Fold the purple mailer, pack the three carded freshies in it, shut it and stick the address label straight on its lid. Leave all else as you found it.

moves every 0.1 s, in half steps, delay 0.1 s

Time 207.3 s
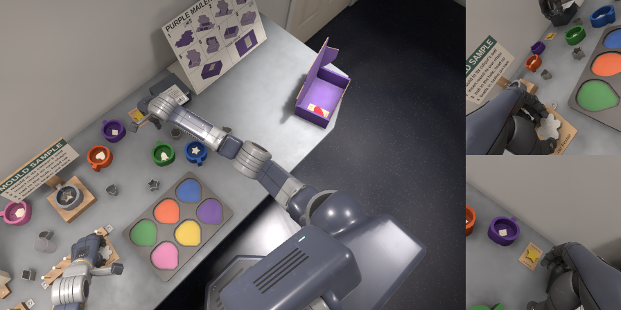C566 R426769406500600500433500574062t515508624i521586625m504586625r488587621l472589609e511730354 L401768290500600501526501404032t515479624i521432625m504431625r487437621l473435609e411700191

B544502499
B539502499
B531501500
B520500500
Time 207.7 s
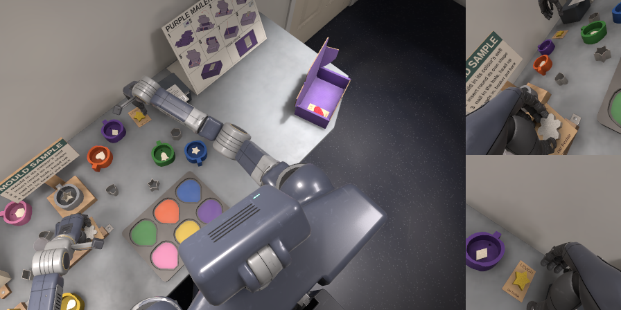C566 R411770421500600500433500574062t515508624i521586625m504586625r488587621l472589609e499731366 L386768305501600501526500403032t515479624i521432625m504431625r487437621l473435609e399700202

hold
hold
hold
hold
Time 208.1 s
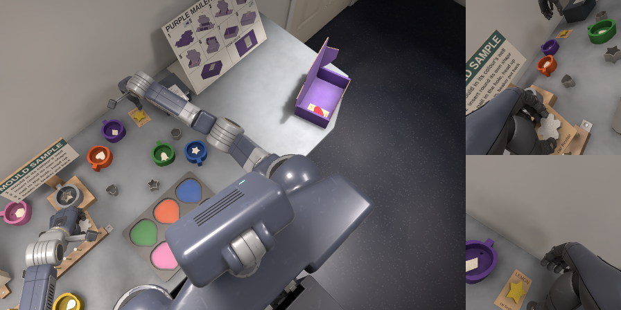C566 R411769422500600500433500574062t515508624i521586625m504586625r488587621l472589609e498731368 L385768306500600501526501403032t515479624i521432625m504431625r487437621l473435609e398700204

hold
hold
hold
hold
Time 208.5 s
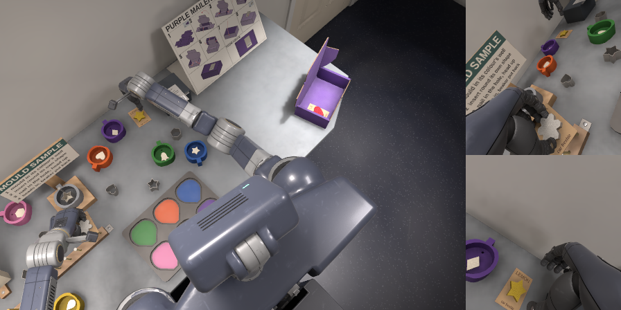C566 R410770422500600500433500574062t515508624i521586625m504586625r488587621l472589609e498731368 L385768306500600501526500403032t515479624i521432625m504431625r487437621l473435609e397700204

hold
hold
R502510499i500499500r500497500l500498500
R502524499t500505500i500497500m500499500
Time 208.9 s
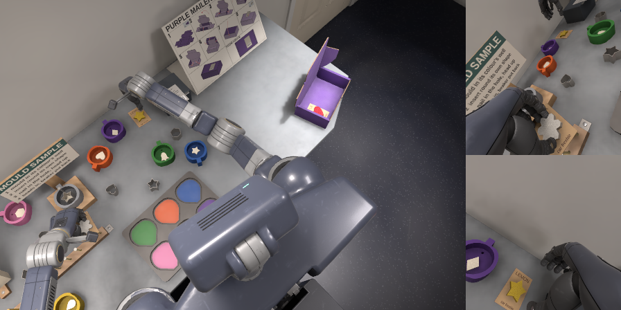C566 R411769422500600500433500574062t515508624i521586625m504586625r488587621l472589609e498731367 L385768306500600501526501403032t515479624i521432625m504431625r487437621l473435609e398700204

R501540497t500502500i500498500m500498500l500499500
R502548496t500506500i500497500
R502550496t500499500i501500500
R501552497500498500500l500499500
